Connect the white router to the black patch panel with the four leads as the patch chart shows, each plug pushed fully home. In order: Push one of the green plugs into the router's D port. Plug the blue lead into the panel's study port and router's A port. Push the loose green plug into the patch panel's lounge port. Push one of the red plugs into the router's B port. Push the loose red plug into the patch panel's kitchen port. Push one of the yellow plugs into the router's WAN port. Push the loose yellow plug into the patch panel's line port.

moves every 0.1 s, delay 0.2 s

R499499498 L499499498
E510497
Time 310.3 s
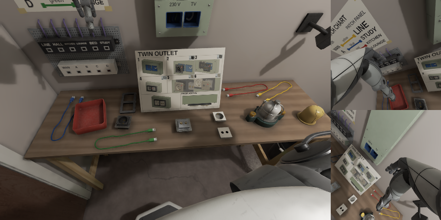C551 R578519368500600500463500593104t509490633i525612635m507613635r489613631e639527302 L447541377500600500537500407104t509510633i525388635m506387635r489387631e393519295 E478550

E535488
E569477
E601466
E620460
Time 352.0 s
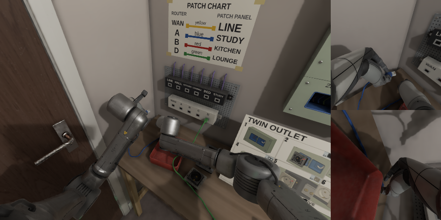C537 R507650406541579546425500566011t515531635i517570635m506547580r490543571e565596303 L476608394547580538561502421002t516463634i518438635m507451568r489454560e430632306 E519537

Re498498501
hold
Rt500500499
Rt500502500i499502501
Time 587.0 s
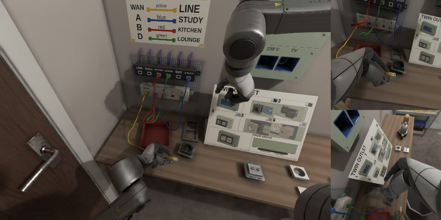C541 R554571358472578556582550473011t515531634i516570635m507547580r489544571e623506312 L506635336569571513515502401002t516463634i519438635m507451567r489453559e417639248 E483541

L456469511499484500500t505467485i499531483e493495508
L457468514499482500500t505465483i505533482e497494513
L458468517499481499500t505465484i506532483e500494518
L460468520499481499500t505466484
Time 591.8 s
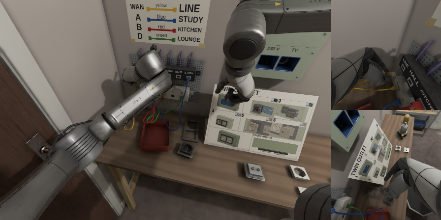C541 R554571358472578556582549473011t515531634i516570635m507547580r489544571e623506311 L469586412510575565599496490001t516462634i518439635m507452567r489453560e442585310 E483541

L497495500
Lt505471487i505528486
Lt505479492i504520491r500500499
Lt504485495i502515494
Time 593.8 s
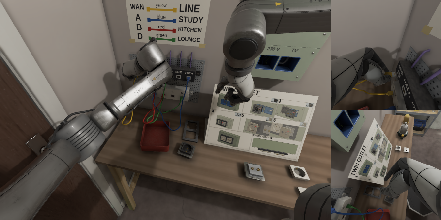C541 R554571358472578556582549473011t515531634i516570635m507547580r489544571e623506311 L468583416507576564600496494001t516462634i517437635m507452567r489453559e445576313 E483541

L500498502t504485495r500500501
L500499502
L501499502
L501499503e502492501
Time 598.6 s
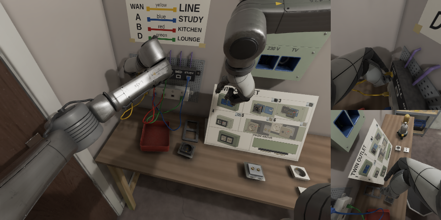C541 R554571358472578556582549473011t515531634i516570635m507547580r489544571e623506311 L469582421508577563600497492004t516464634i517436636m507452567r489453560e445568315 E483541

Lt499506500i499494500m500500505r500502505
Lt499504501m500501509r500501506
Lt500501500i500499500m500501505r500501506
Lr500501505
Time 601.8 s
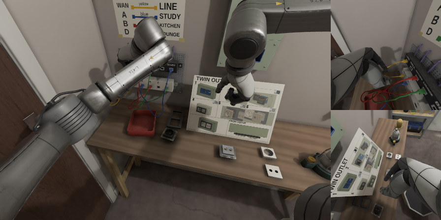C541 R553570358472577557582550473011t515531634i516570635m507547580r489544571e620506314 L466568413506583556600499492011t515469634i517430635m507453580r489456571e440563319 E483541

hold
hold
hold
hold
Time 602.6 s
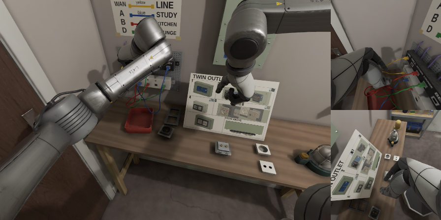C541 R554571358472578556582550473011t515531634i516570635m507547580r489544571e623506311 L467568412506583556600499492011t515469634i517430635m507453580r489456571e442562317 E483541

R499499499
L500498497
hold
hold
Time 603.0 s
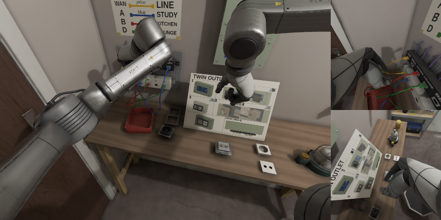C541 R554571358472578556582549473011t515531634i516570635m507547580r489544571e623506311 L467569412506583555600498492011t515469634i517430635m507453580r489456571e442562316 E483541

hold
hold
hold
hold
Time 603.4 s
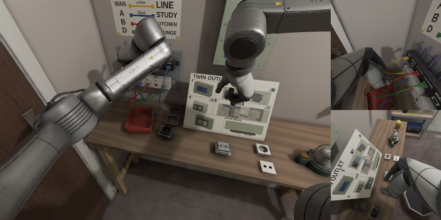C541 R554571358472578556582550473011t515531634i516570635m507547580r489544571e623506311 L467568412506583555600498492011t515469634i517430635m507453580r489456571e442562316 E483541

hold
hold
hold
hold
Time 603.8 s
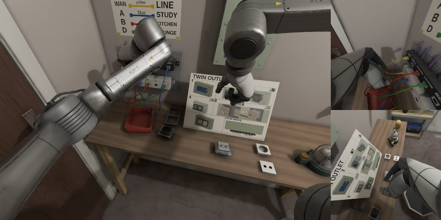C541 R554571358472578556582549473011t515531634i516570635m507547580r489544571e623506311 L467568412506583555600498492011t515469634i517430635m507453580r489456571e442562316 E483541

hold
hold
hold
hold
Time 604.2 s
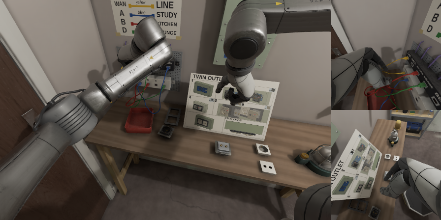C541 R554571358472578556582549473011t515531634i516570635m507547580r489544571e623506311 L467568412506583555600498492011t515469634i517430635m507453580r489456571e442562316 E483541

done
